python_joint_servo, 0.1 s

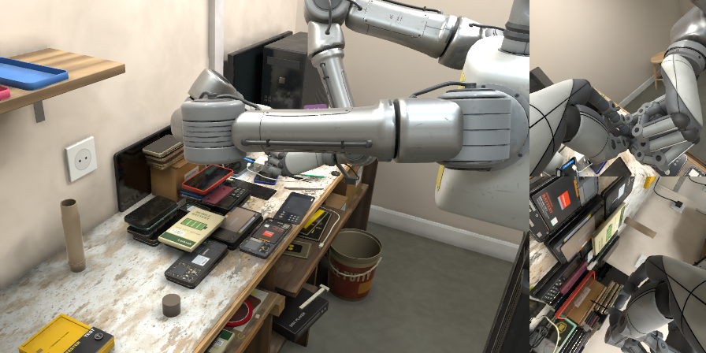R joints 109 12 -129 130 -164 103 -113, 540 -82 169, 86 -45 -23, 43 89 -14, 1, tips 18 39 122, 19 63 124, 7 49 68, -11 46 60. L joints 78 33 -84 74 -39 59 106, 548 -76 198, -22 -17 -96, 32 92 -23, 1, tips 17 -42 134, 26 -59 136, 7 -59 135, -11 -65 130. Torso joints 713. Camera 80 967 710, 37 -81 -46, -90 -44 5
right.servo_j([1.894, 0.208, -2.250, 2.274, -2.855, 1.792, -1.968])
right.gripper.move(0.001)
right.move_thumb(0.018, 0.039, 0.122)
right.move_index(0.019, 0.063, 0.124)
right.move_middle(0.007, 0.049, 0.068)
right.move_ring(-0.011, 0.046, 0.060)
left.servo_j([1.355, 0.584, -1.465, 1.297, -0.684, 1.030, 1.850])
left.gripper.move(0.001)
left.move_thumb(0.017, -0.042, 0.134)
left.move_index(0.026, -0.059, 0.136)
left.move_middle(0.007, -0.059, 0.135)
left.move_ring(-0.011, -0.065, 0.130)
torso.move(0.713)

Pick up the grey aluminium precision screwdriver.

right.gripper.move(0.010)
right.move_thumb(0.017, 0.031, 0.122)
right.move_index(0.018, 0.071, 0.124)
right.move_middle(0.007, 0.048, 0.073)
right.move_ring(-0.011, 0.044, 0.064)
left.gripper.move(0.000)
left.move_thumb(0.020, -0.056, 0.129)
left.move_index(0.023, -0.048, 0.131)
left.move_middle(0.006, -0.057, 0.134)
